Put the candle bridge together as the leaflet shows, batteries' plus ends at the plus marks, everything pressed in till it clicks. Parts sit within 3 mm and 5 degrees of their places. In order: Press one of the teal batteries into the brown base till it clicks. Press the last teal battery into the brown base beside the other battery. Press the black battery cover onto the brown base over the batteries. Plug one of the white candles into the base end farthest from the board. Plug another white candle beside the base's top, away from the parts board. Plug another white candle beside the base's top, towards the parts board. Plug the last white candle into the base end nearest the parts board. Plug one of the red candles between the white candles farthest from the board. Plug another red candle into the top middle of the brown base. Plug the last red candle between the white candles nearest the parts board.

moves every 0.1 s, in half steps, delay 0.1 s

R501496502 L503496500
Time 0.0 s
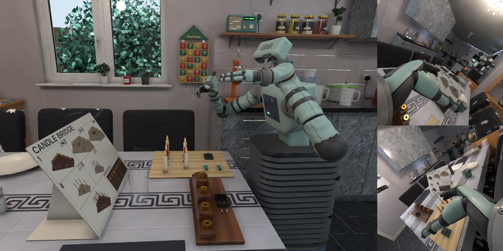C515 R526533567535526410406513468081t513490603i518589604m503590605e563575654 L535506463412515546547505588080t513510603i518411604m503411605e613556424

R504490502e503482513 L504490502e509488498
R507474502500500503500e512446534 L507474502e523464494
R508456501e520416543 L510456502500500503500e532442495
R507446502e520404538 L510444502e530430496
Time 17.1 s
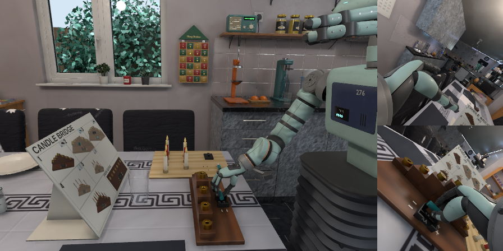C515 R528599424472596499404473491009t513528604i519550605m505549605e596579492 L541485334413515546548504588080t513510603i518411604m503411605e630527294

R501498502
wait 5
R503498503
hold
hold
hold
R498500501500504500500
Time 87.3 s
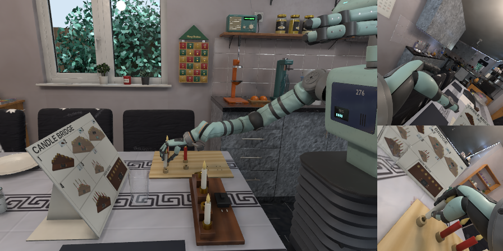C515 R477593482458591498409458496011t513528604i520551605m505552605e582559520 L541485334413515546548504588080t513510603i518411604m503411605e630527294

R501488502
R501494502
hold
hold
R503480500500498500500
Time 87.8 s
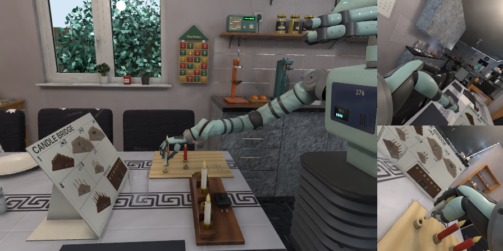C515 R477591482458591498409458496011t513528604i520551605m505551604e581559520 L541485334413515546548504588080t513510603i518411604m503411605e630527294

R506460498e493482513
R513438487500496503500e494478518
R521420475500494503500
R534414460498492504500
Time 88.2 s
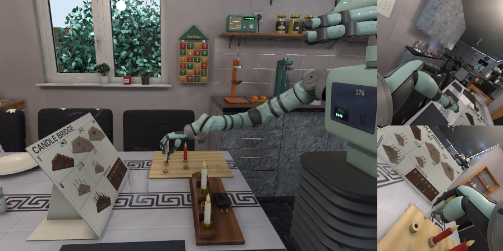C515 R478583480458591498410457495011t513528604i520551605m505551604e581556523 L541485334413515546548504588080t513510603i518411604m503411605e630527294

R544420446498490504500
R551432436498488504500t500510497i499495498m500496499
R555442428498486501500
R560454421500486497500
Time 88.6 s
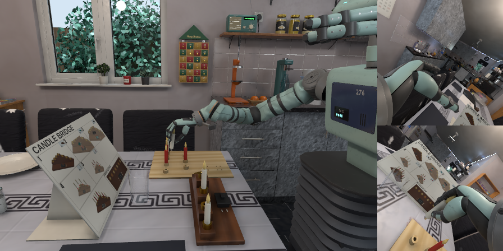C515 R487567469455589494412455489011t513528604i520551605m505551605e580554524 L541485334413515546548504588080t513510603i518411604m503411605e630527294

R563468418499488493500e483500473
R564486417501488489500
R563500416501488486500
R556520423500490487500
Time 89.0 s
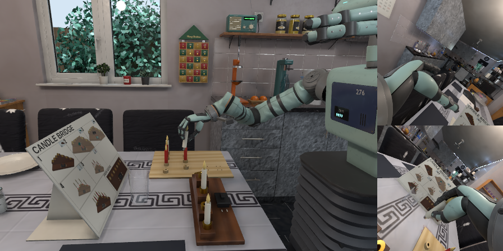C515 R500560451460591490411459480010t512528604i520550605m505551605e578555519 L541485334413515546547504588080t513510603i518411604m503411605e630527294

R551538436501492489500
R537542457502494493500
R522540477500496497500
R511528491
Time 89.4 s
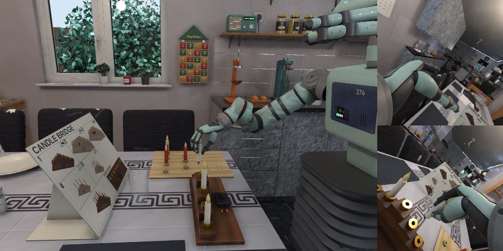C515 R511568437468594489409466474010t512528604i520550605m505551605e578560510 L541485334413515546547504588080t513510603i518411604m503411605e630527294

R504514499
R501506502
R501502502
R501500502
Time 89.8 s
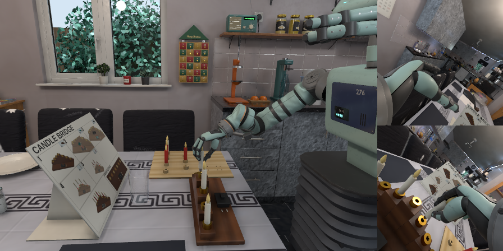C515 R512572435468594489410467474010t512528604i520550605m505551605e579563509 L541485334413515546548504588080t513510603i518411604m503411605e630527294

hold
hold
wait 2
R503500503
R502502506502500499500t499510497i500496499
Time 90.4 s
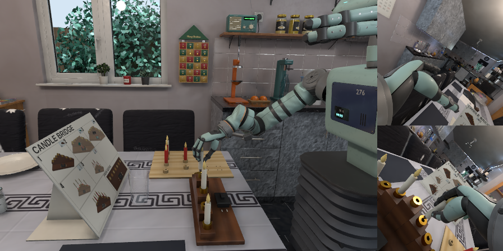C515 R512573435468594489410467474010t512528604i520550605m505551605e579563509 L541485334413515546548504588080t513510603i518411604m503411605e630527294

R501504504
R501506502
R503508500
R503508503
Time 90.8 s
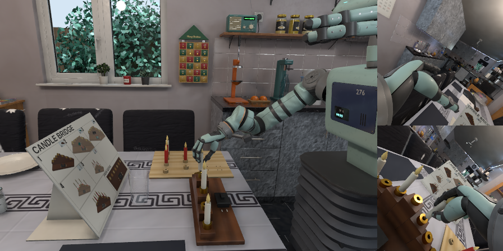C515 R512574435469594490409467473010t511528604i520550605m505552605e580563510 L541485334413515546548504588080t513510603i518411604m503411605e630527294

R503508503
R503508503
hold
Rt502510497m500495498
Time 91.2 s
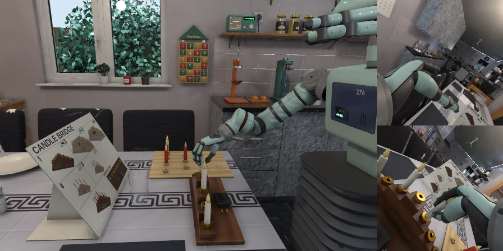C515 R512577436469595490409467473010t511528604i520550605m505552605e581564510 L541485334413515546548504588080t513510603i518411604m503411605e630527294

hold
hold
R501498502t501505498i499498499m500497499
Rt499500500i500499500m500500501
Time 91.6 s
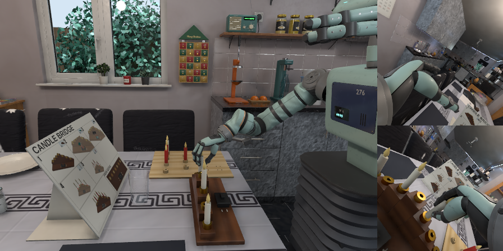C515 R512577436469594490409467473010t512528604i520550605m505552605e581564510 L541485334413515546548504588080t513510603i518411604m503411605e630527294

R498500501t499499500i500501500m500501500
R498498501t500499500i500502500m500502500e491494502
R498486501502500493500t500498500i500503500m500503500
R498474501505500483500t500497500i500503500m500503500
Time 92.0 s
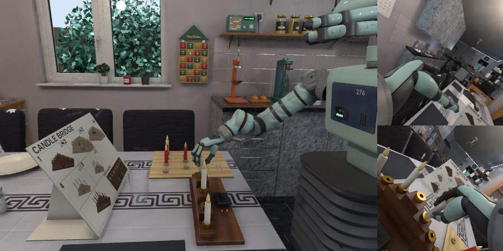C515 R512577435469594490409467473013t511526604i520551605m505553605e580563510 L541485334413515546548504588080t513510603i518411604m503411605e630527294

R497462500508500475500
R497458500510500474500i500502500
R500460500510500477500t501499500
R501468502506500482500i500502500
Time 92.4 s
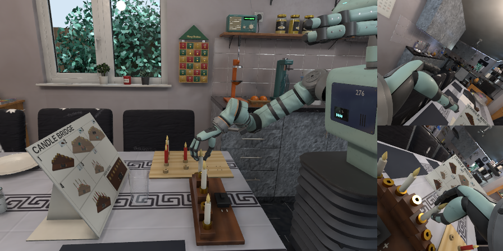C515 R511571435485599495405484472019t511524604i520554605m505556605e573558506 L541485334413515546547504588080t513510603i518411604m503411605e630527294

R501480502502500490500t501499500
Rt501499500
hold
Rt501503501i500499501m500497500
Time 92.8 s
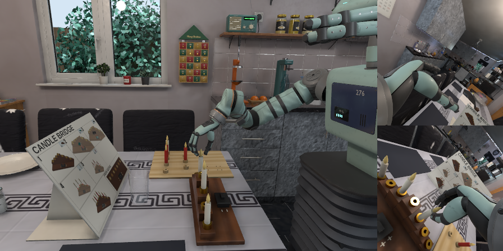C515 R511567435493600498404493472021t512523604i520556605m505556605e570554503 L541485334413515546548504588080t513510603i518411604m503411605e630527294

R501498502t501505501i500497501m500495500
Rt500505500i500496500m500495500
Rt500507500i500494500m500494500
Rt500507500i500494500m500494500
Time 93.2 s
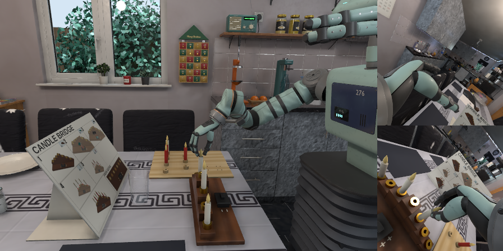C515 R511567435493600498404493472013t513527605i520553605m505551606e570554503 L541485334413515546548504588080t513510603i518411604m503411605e630527294

Rt500506500i500494500m500494500
Ri499493500
Rt500501499i499493499m500500499
Rt500507498i499498499m500497498
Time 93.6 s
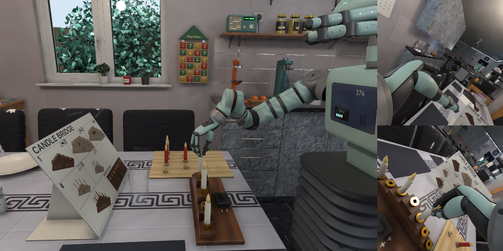C515 R511567435493600498404493472004t513530606i520547606m505547606e570554503 L541485334413515546548504588080t513510603i518411604m503411605e630527294

Rt501512496i499498498m500495497
Rt502513496
Ri499497498
R503498503t501510497i499495498
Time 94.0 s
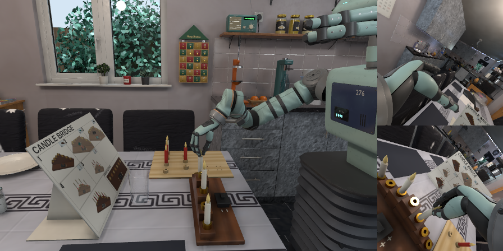C515 R511567435493600498404493472003t513532605i520548606m505547606e570554503 L541485334413515546548504588080t513510603i518411604m503411605e630527294

R501500502
R501502502
R501508502
R503514503t501511496m500494497
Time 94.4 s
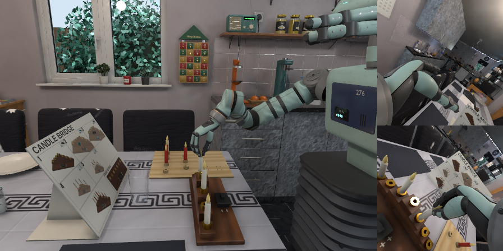C515 R511567435493600498404492472002t513532605i520547605m505547605e570554503 L541485334413515546548504588080t513510603i518411604m503411605e630527294

R503520503t501513496m500494498
R500522503i498494498
R498528501t501512496
R500534500
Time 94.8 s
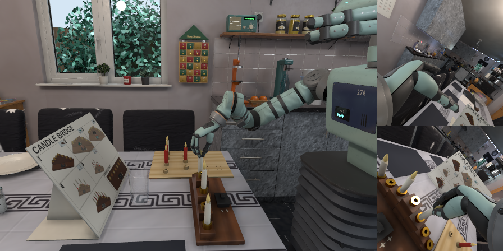C515 R511569435492600497404492472000t513533605i520547605m505546604e571555503 L542485334413515546548505588080t513510603i518411604m503411605e630527294

Ri499495498
R498532501502500496500
hold
hold
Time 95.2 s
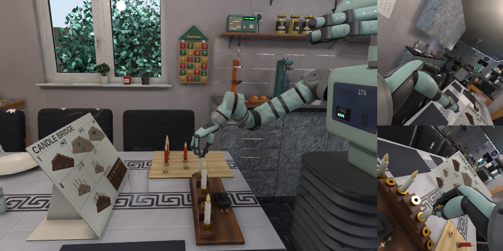C515 R511569435492600498404491472000t513533605i520546605m505545603e571555503 L542485334413514546548505588080t513510603i518411604m503411605e630527294

R498524501t500510497i499496499m500497500
R498518501t500503499i500499500m500499500
R498510501t500499500i500501500m500501500
R498502501t500499500i500502500
R501492502t500498500i500503500m500502500
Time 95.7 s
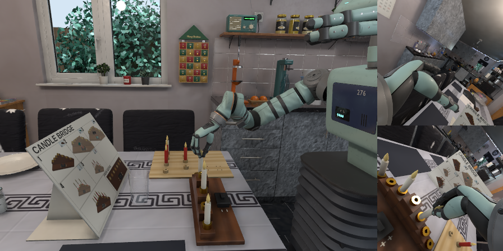C515 R511569435493600498404493472001t513532605i520546605m505545603e570555503 L541485334413515546548504588080t513510603i518411604m503411605e630527294

R501478502t500501500i500501500m500501500
R503458503t500498500i500503500m500503500
R502442506t500492499i500509500m500510501
R498434520498502504500t500487498i500512500m500513501
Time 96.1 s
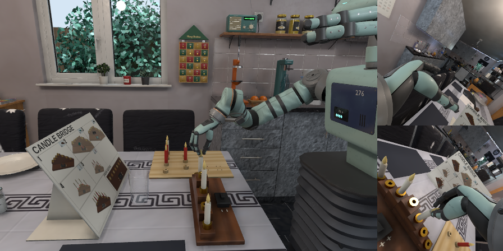C515 R511565435493600498404493472007t513529605i520549605m505548603e569553502 L541485334413515546548504588080t513510603i518411604m503411605e630527294

R490434539499504508500t500490499i500509500m500510501
R481436562499506514500
R474442583497508518500t500499500m500501501
R470460596495510522500
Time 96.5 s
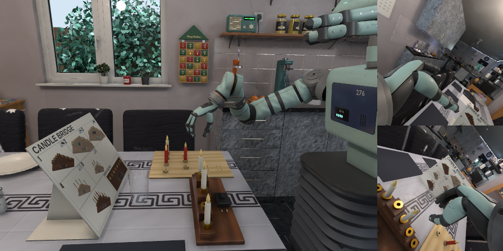C515 R508551443487599497404487474029t513518604i520560605m505560604e567548507 L541485334413515547548504588080t513510603i518411604m503411605e630527294

R468476603496512527500
R468490606497512528500
R468502603497512528500
R468510603497514525500
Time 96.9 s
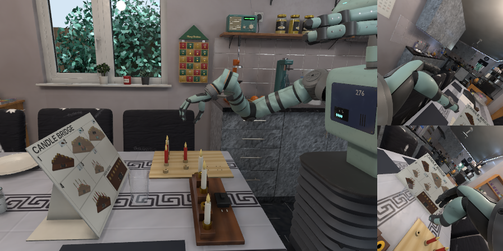C515 R500545465469595496407469483029t513518604i520560605m505560605e574548522 L541485334413515547548504588080t513510603i518411604m503411605e630527294

R466514605499516521500
R465518603498516517500
R465524600499514511500
R465526600501514507500
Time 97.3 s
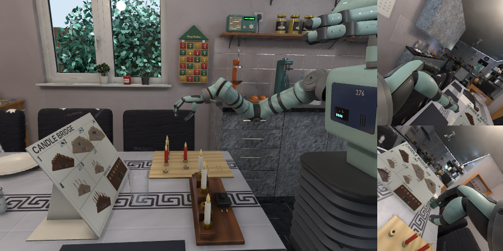C515 R492548487454589499412454493029t513518604i520560605m505560605e585552533 L541485334413515547548504588080t513510603i518411604m503411605e630527294

R465528600500514503500
R466530597500514497500e508484517
R464534596499514493500e500480513
R466540592498514494500
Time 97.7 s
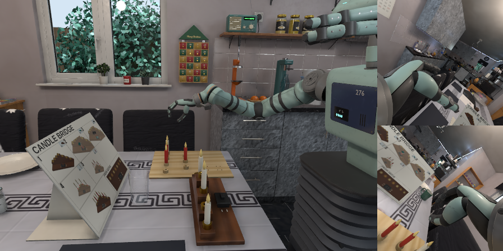C515 R484555509452588503412452502029t513518604i520560605m505560605e589550538 L541485335413515546548505588080t513510603i518411604m503411605e630527294

R468548588498512494500
R474558575498510494500
R479564560499508496500
R488562536
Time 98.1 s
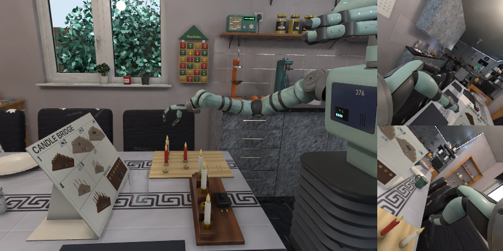C515 R477566529457590505410457511029t513518604i520560605m505560605e588548538 L541485335413515546548504588080t513510603i518411604m503411605e630527294

R495554517500504500500
R499534506
R502516499
R502506499
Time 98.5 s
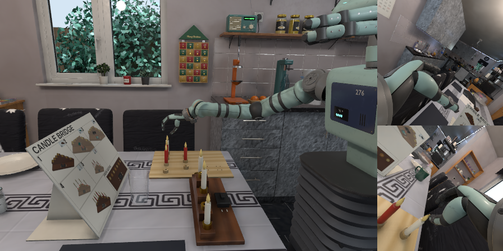C515 R475578534458591506410458514029t513518604i520560605m505560605e587550536 L541485335413515546548504588080t513510603i518411604m503411605e630527294

R503502500
hold
R502498499
R502498499
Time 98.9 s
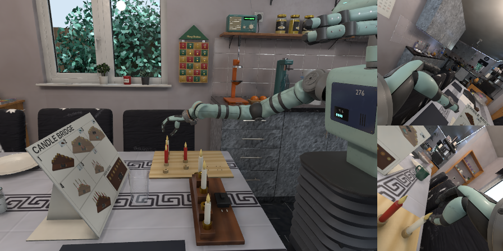C515 R475579534458591506410458514029t513518604i520560605m505560605e587551535 L541485335413515546548505588080t513510603i518411604m503411605e630527294

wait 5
R502498499
hold
hold
R503496500
R503498500
R503510500
R503524500
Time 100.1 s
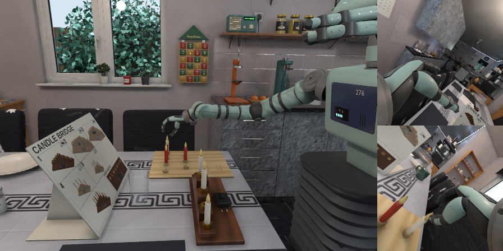C515 R474580534458591507411458514029t513518604i520560605m505560605e587551535 L541485335413515546548504588080t513510603i518411604m503411605e630527294

R503542500
R503552500
R503550503
R503542503
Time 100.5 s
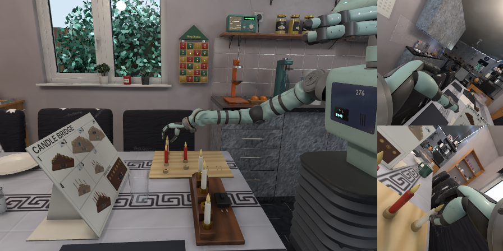C515 R475590534458591506410458514029t513518604i520560605m505560605e587554533 L541485335413515546548504588080t513510603i518411604m503411605e630527294

R503530500
R503520497
R503508500
hold
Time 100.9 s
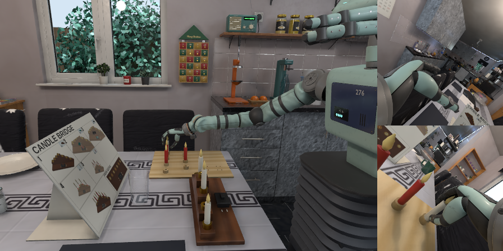C515 R475596534458591506410458514029t513518604i520560605m505560605e587556530 L541485335413515546548504588080t513510603i518411604m503411605e630527294

hold
Rt500502500i500498500m500497500
Rt500508500i500492500m500491500
Rt500511500i500489500m500489500
Rt499510500i500490500m500495500
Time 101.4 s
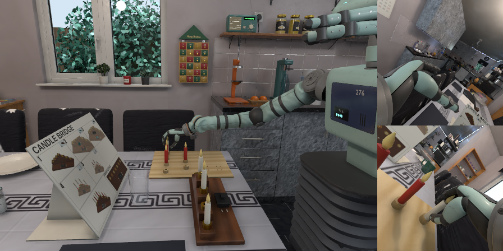C515 R475596534458591506410458514020t513522604i520556605m505555606e587556530 L541485335413515546548504588080t513510603i518411604m503411605e630527294

Rt500503500i500495500m500495500
Rt500500499i499500500m500497499
Rt501504498i499499499m500495498
Rt501509497i499497498m500495497
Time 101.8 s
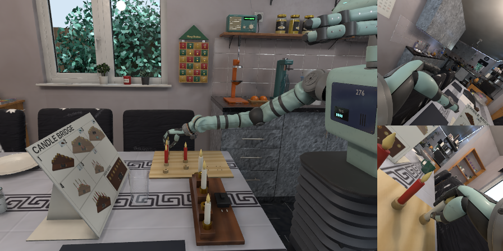C515 R475596534458591507410458514013t513525604i520551606m505550606e587556530 L541485335413515546548504588080t513510603i518411604m503411605e630527294

Rt501510497
R502490499t500510497i499496499m500495498
R502480499
R503474500
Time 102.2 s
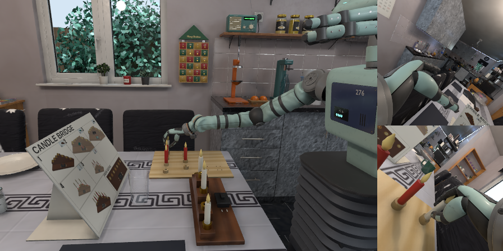C515 R475595534458591507410458514011t513527604i520550605m506550605e587556530 L541485335413515546548504588080t513510603i518411604m503411605e630527294

R503472500m499495498
R503478500
hold
R501494502
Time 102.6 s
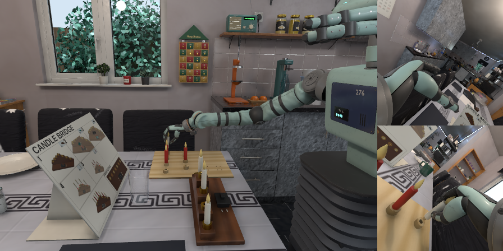C515 R475591534458591507410458514010t513527604i520550605m505549605e587555532 L541485335413515546548505588080t513510603i518411604m503411605e630527294

hold
hold
hold
R503480497
R507462492500498500500
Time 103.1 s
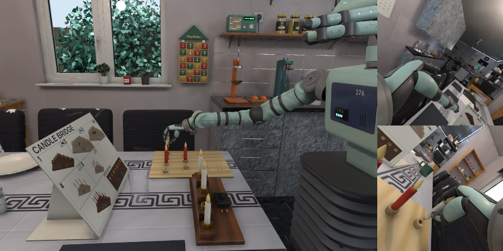C515 R475591534458591506410458514010t513527604i520550605m505549605e587555532 L541485335413515546548504588080t513510603i518411604m503411605e630527294

R515444480501496502500
R524432466500494503500
R536430445500492503500e523496522
R543438429501490504500
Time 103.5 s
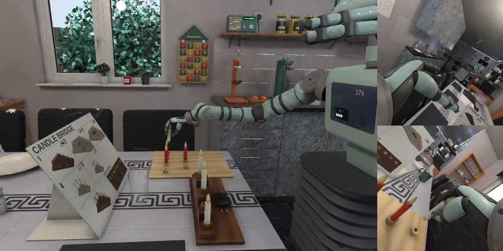C515 R478578528457590505411456511010t513527604i520550605m505549605e590554535 L541485335413515546548505588080t513510603i518411604m503411605e630527294

R547448418499488506500
R548458413499486506500
R548466407500484503500
R546472404498484501500
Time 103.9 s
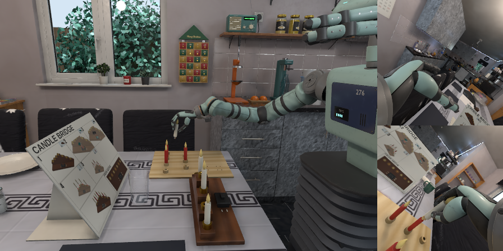C515 R488568510453588502412453502010t513527604i520550605m505549605e595556538 L541485335413515546548504588080t513510603i518411604m503411605e630527294

R544480402497484497500
R544486402498484494500
R543492401499484493500
R542502402500486490500
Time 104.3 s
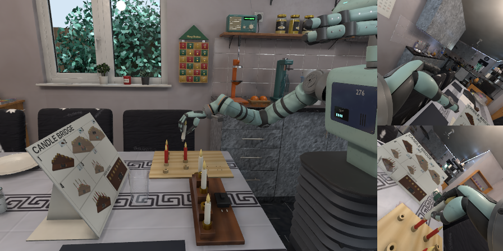C515 R497565489455589496411455493010t513527604i520550605m505549605e595560534 L541485335413515546547504588080t513510603i518411604m503411605e630527294

R541516405501486489500e482516465
R539530409501486489500e485520463
R535546420500488490500e497526461
R531560434499492493500e507530464
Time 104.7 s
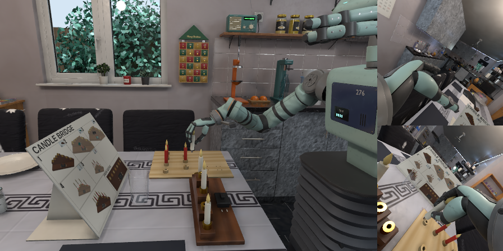C515 R506570468463593493409462483010t513527604i520550605m505549605e592564526 L541485334413515546547504588080t513510603i518411604m503411605e630527294

R523560456499494496500
R515550475500496497500
R508532491
R503516500
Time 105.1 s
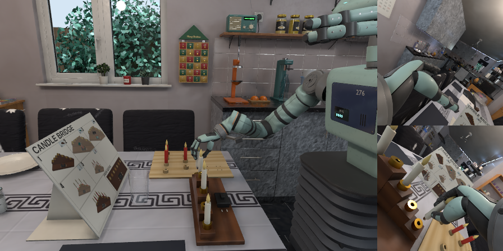C515 R510583459466594492408465480010t513527604i520550605m505549605e594570520 L541485334413515546548504588080t513510603i518411604m503411605e630527294

R501506502
R501502502
R501500502
hold
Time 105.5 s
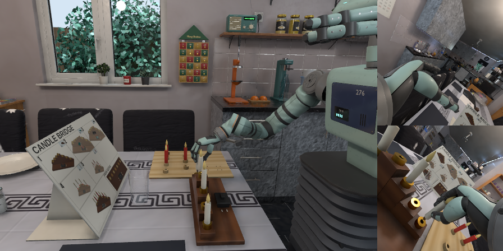C515 R510584459466594492408465480010t513527604i520550605m505549605e595571520 L541485334413515546548504588080t513510603i518411604m503411605e630527294

R501498502t499509498
hold
R501498502
hold
hold
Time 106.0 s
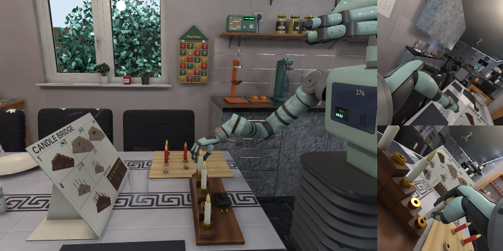C515 R510585459466594492408465480010t512527604i520550605m505549605e595571520 L541485334413515546548504588080t513510603i518411604m503411605e630527294

R503502503
R504508505
R504510505
R503510503
